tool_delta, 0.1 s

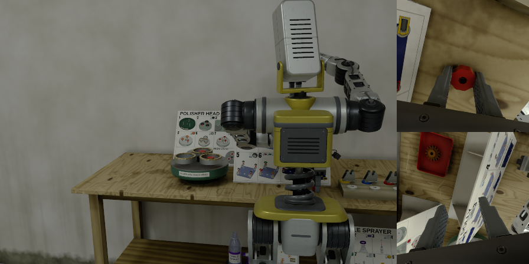R 437 231 1759, 0 100 1, 28 1 -96, 45. L 474 580 1514, 0 100 0, -7 0 -100, 30. Base. Camera 594, -1 21 98, 100 3 0

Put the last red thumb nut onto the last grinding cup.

L496499489500500499471
